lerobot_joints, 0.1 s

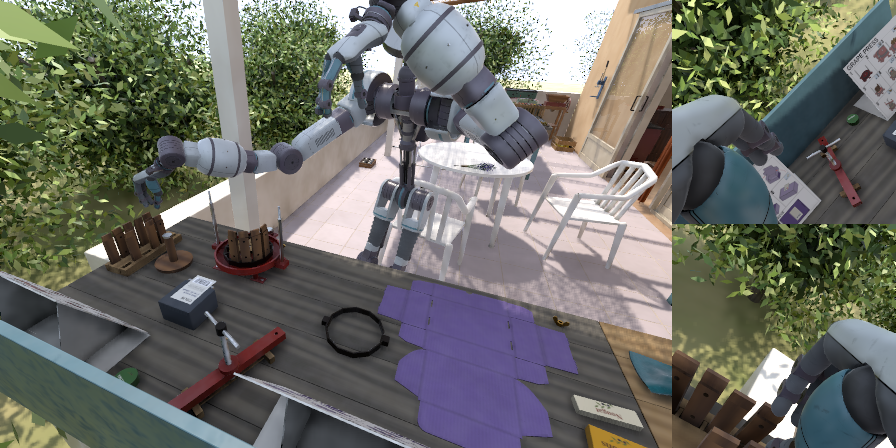R joints 70 13 5 49 -31 -81 53, 929 -536 206, 3 -8 -100, 38 -92 8, 22, tips 21 36 153, 30 79 155, 6 79 154. L joints 101 42 -48 103 65 -109 47, 693 202 634, 0 0 -100, -100 0 0, 119, tips 21 14 152, 30 -130 154, 6 -130 154. Torso joints 541. Base. Camera 1272 682 743, -66 -56 -49, -66 75 4
{"right_j1.pos": 69.8, "right_j2.pos": 12.9, "right_j3.pos": 5.3, "right_j4.pos": 48.5, "right_j5.pos": -30.8, "right_j6.pos": -80.6, "right_j7.pos": 52.8, "right_grip.pos": 19, "right_thumb_x.pos": 21.1, "right_thumb_y.pos": 36.3, "right_thumb_z.pos": 153.0, "right_index_x.pos": 30.2, "right_index_y.pos": 78.6, "right_index_z.pos": 154.6, "right_middle_x.pos": 5.6, "right_middle_y.pos": 79.1, "right_middle_z.pos": 154.1, "left_j1.pos": 101.4, "left_j2.pos": 41.7, "left_j3.pos": -47.9, "left_j4.pos": 103.3, "left_j5.pos": 64.7, "left_j6.pos": -108.5, "left_j7.pos": 46.8, "left_grip.pos": 100, "left_thumb_x.pos": 21.5, "left_thumb_y.pos": 13.6, "left_thumb_z.pos": 151.9, "left_index_x.pos": 29.9, "left_index_y.pos": -129.6, "left_index_z.pos": 153.6, "left_middle_x.pos": 5.8, "left_middle_y.pos": -130.1, "left_middle_z.pos": 154.5, "t1.pos": 541.4, "forward.pos": 0.0, "left.pos": 0.0, "turn_left.pos": 0.0}

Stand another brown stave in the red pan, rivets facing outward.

{"right_j1.pos": 69.1, "right_j2.pos": 12.8, "right_j3.pos": 5.3, "right_j4.pos": 46.8, "right_j5.pos": -31.0, "right_j6.pos": -78.6, "right_j7.pos": 54.2, "right_grip.pos": 19, "right_thumb_x.pos": 21.9, "right_thumb_y.pos": 35.6, "right_thumb_z.pos": 153.0, "right_index_x.pos": 30.2, "right_index_y.pos": 78.7, "right_index_z.pos": 154.6, "right_middle_x.pos": 5.6, "right_middle_y.pos": 78.4, "right_middle_z.pos": 154.1, "left_j1.pos": 101.4, "left_j2.pos": 41.7, "left_j3.pos": -47.9, "left_j4.pos": 103.2, "left_j5.pos": 64.7, "left_j6.pos": -108.5, "left_j7.pos": 46.8, "left_grip.pos": 100, "left_thumb_x.pos": 21.5, "left_thumb_y.pos": 13.6, "left_thumb_z.pos": 151.9, "left_index_x.pos": 29.9, "left_index_y.pos": -129.6, "left_index_z.pos": 153.6, "left_middle_x.pos": 5.8, "left_middle_y.pos": -130.1, "left_middle_z.pos": 154.5, "t1.pos": 541.2, "forward.pos": 0.0, "left.pos": 0.1, "turn_left.pos": 0.0}
